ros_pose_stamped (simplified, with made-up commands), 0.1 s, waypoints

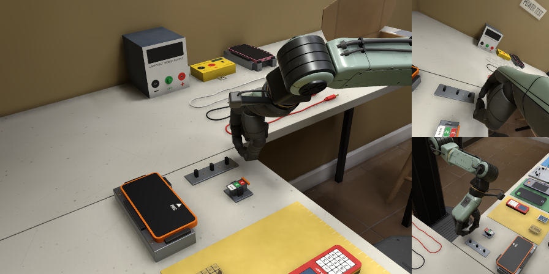R 560 -206 32, 14 -5 -99, -22 -98 2, 0, tips 22 42 129, 24 67 131, 8 52 86, -14 49 77. Camera 893 336 461, -36 -77 -52, -89 46 -6
pose: {position: {x: 0.5605, y: -0.2063, z: 0.0317}, orientation: {x: 0.991, y: -0.109, z: 0.075, w: 0.019}}
gripper: {position: 0.0000}
thumb: {thumb_x: 0.0221, thumb_y: 0.0424, thumb_z: 0.1286}
index: {index_x: 0.0245, index_y: 0.0674, index_z: 0.1309}
middle: {middle_x: 0.0080, middle_y: 0.0522, middle_z: 0.0858}
ring: {ring_x: -0.0136, ring_y: 0.0486, ring_z: 0.0767}

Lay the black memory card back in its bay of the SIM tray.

pose: {position: {x: 0.5691, y: -0.2002, z: 0.0322}, orientation: {x: 0.997, y: 0.005, z: 0.079, w: 0.008}}
thumb: {thumb_x: 0.0221, thumb_y: 0.0441, thumb_z: 0.1280}
index: {index_x: 0.0246, index_y: 0.0663, index_z: 0.1305}
middle: {middle_x: 0.0079, middle_y: 0.0525, middle_z: 0.0852}
ring: {ring_x: -0.0136, ring_y: 0.0486, ring_z: 0.0761}
